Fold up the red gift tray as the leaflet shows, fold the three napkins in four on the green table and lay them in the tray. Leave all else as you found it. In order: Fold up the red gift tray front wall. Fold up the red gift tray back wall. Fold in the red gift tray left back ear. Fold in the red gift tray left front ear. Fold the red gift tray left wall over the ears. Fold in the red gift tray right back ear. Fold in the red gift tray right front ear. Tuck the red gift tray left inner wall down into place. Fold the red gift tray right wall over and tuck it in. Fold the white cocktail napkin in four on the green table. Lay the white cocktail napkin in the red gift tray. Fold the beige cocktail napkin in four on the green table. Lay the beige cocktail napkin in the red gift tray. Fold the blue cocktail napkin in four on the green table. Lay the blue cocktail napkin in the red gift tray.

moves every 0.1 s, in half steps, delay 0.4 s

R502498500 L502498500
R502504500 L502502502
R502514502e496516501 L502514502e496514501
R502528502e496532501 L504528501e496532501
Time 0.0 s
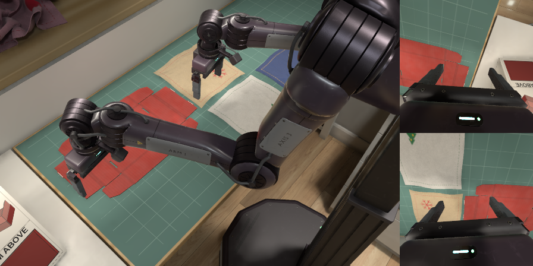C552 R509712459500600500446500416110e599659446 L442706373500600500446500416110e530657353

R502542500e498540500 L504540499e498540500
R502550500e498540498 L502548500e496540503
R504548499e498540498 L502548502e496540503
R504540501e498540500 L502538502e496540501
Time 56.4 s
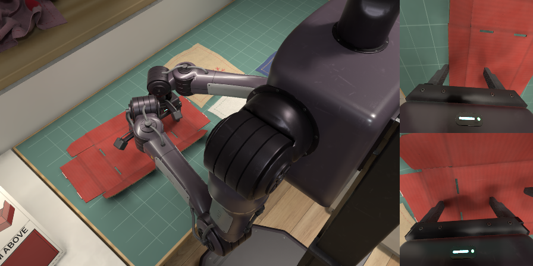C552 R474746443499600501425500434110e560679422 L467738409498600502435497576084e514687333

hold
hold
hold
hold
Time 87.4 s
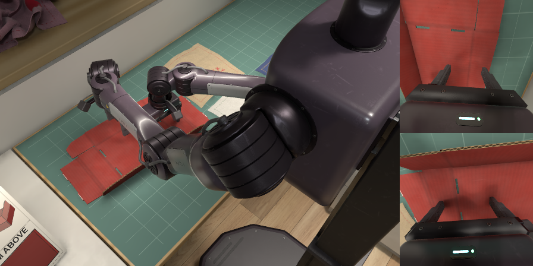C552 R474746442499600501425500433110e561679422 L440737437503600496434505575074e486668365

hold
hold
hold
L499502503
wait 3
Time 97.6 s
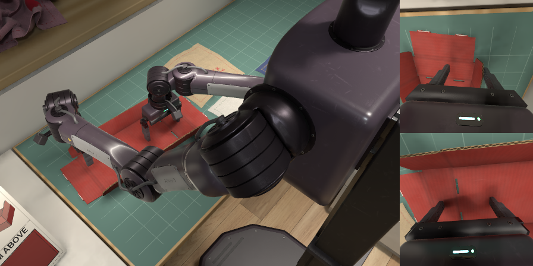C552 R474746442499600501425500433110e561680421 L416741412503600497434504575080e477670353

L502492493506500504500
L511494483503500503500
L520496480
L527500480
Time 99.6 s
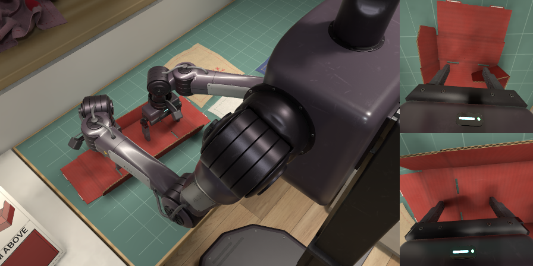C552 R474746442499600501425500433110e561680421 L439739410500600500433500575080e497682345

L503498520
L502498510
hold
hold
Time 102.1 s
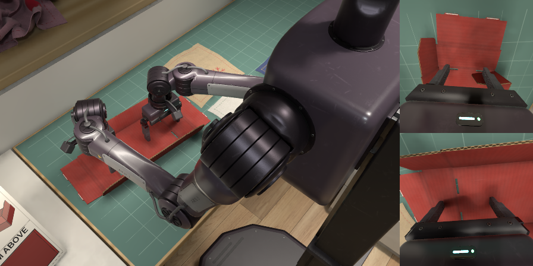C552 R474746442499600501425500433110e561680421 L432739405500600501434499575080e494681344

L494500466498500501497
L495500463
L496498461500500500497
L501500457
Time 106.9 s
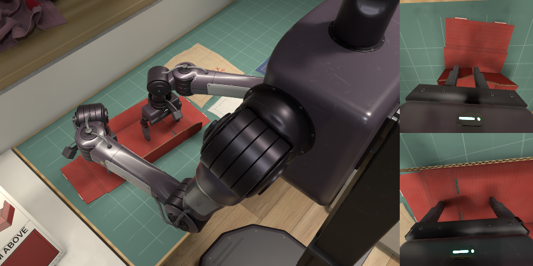C552 R474746442499600501425500433110e561680421 L437739403500600500434500575035e498683342

L534500511
L534500507
L529500502
L521500499
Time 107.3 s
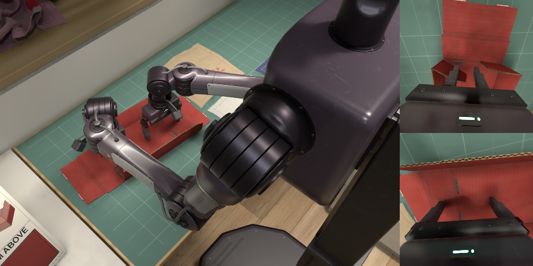C552 R474746442499600501425500433110e561680422 L442739408500600500434500575035e499683344

hold
hold
hold
L496500495
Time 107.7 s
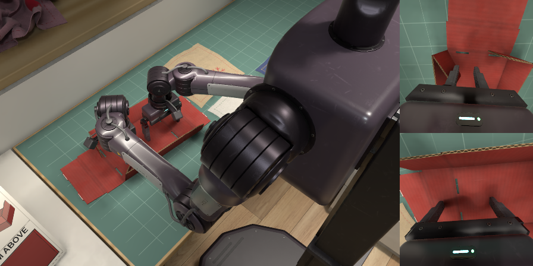C552 R474746442499600501425500433110e561680422 L449739409500600500434500575035e503684342

L490500489
L482500481
L476500475
L473500474
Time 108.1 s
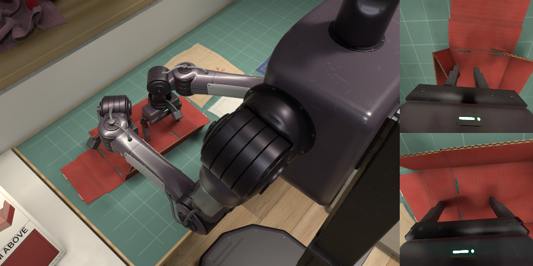C552 R474746442499600501425500433110e561679422 L450739409500600500434500575035e504684342

L473498474500500500503
L473498474500500500503
L471500474500500500504
L470500475
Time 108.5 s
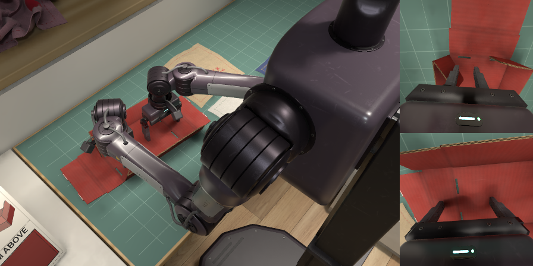C552 R474746442499600501425500433110e561680422 L446739406500600500434500575035e504684341

L470498475500500500506
L467498474
L464500473500502500513
L462502471
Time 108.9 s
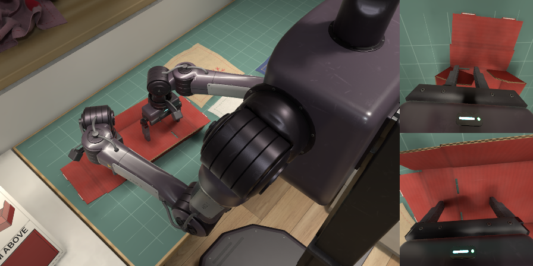C552 R474746442499600501425500433110e561680422 L440739400500600500434500575039e502684341

L460504472500504500514
L458504473498504501500
L458504473497504499504
L463506473
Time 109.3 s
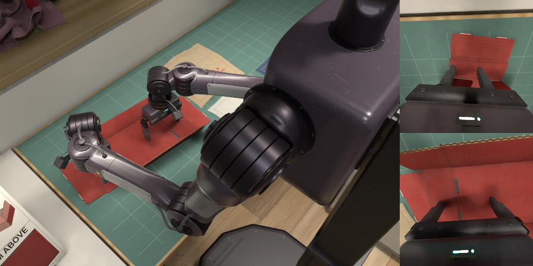C552 R474746442499600501425500433110e561680421 L432739394501600500434500575057e499683340

L468508476500502500500
L472510476e483494489
L475510477e485496488
L484512485
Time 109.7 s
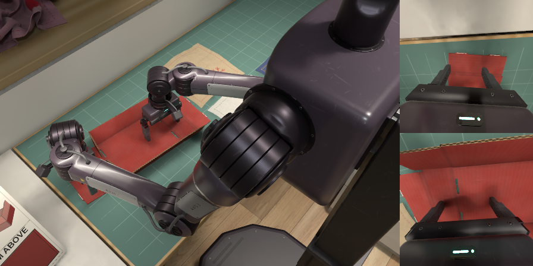C552 R474746442499600501425500433110e561680421 L422741388501600499436501577075e492682340

L493512492
L499512498
L502508499
hold
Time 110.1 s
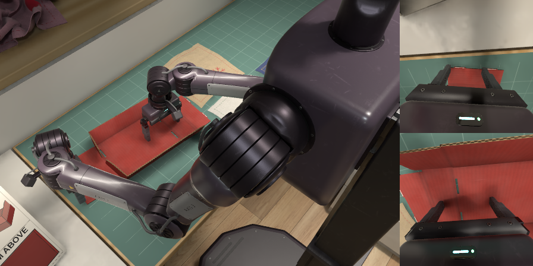C552 R474746442499600501425500433110e561679422 L415743382502600499437501578075e488680337

L503500501
hold
hold
hold
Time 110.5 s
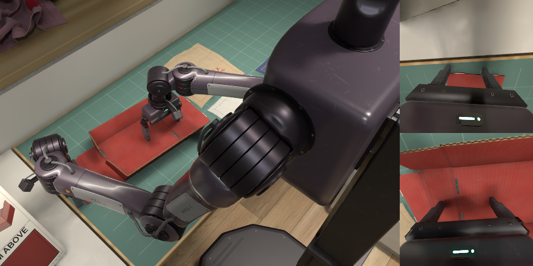C552 R474746442499600501425500433110e561680422 L414746381501600499437501578075e486680336

hold
L501498502
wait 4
L503502501
hold
L502502499
L502502499
L502504499
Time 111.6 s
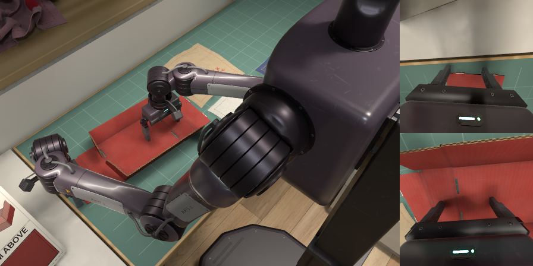C552 R474746442499600501425500433110e561680422 L414746381501600499437501578075e486680336

L501504502
L501502502
L503504501
hold
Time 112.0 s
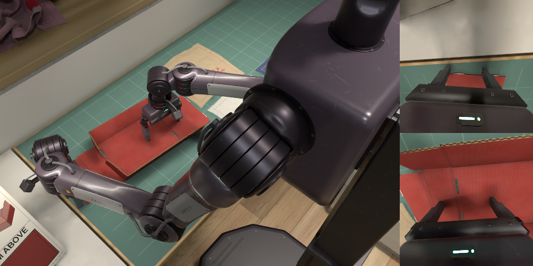C552 R474746442499600501425500433110e561680422 L414747381501600499437501578075e486680336

L500500500
hold
hold
L503500501
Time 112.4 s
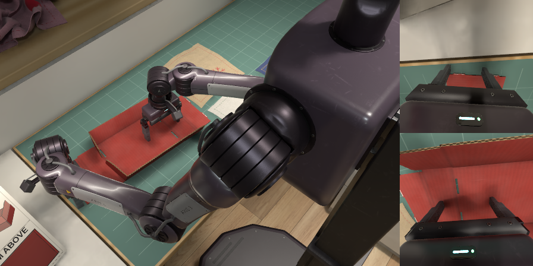C552 R474746442499600501425500433110e561679422 L414747381501600499437501578075e486680335

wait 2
L503500503
L506500504
L508500505
L508500505
L508500505
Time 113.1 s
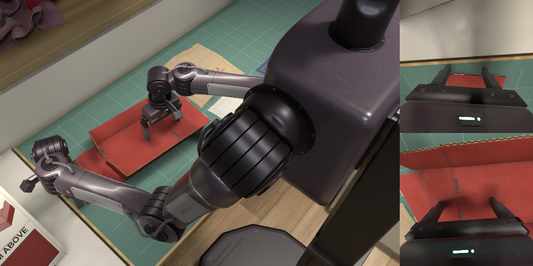C552 R474746442499600501425500433110e561679422 L414747381501600499437501578075e486680336

L509502507
L509502507500502500500
R512524491
R512526491
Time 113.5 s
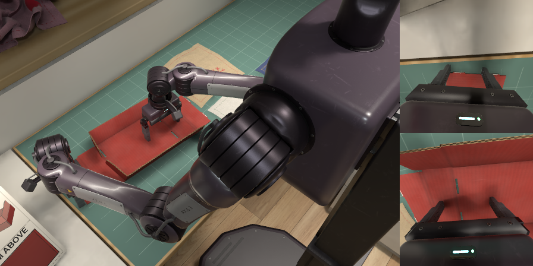C552 R474746442499600501425500433110e561680422 L415747382501600499436501577075e487680336

hold
L508500505
L508498505504504499500
L508496505506504498500
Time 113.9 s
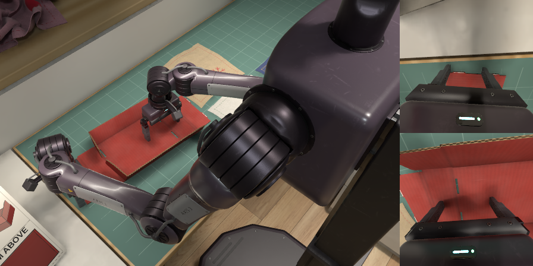C552 R474746442499600501425500433110e561680421 L415747382500600499436501577075e487680335

L509494507510504503500
L509492507514504510500
L510492509517504513500
L510492509517504513500
L507492508517504513500
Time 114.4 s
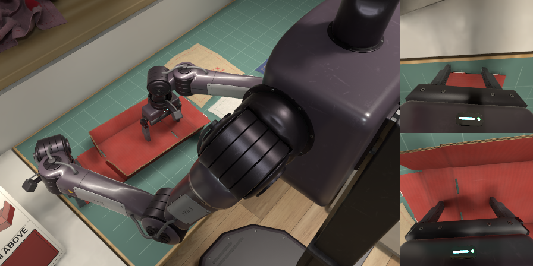C552 R474746442499600501425500433110e561680421 L415746382500600501436499577075e489681335

L508494510515502512500
L508496510509500507500
hold
hold
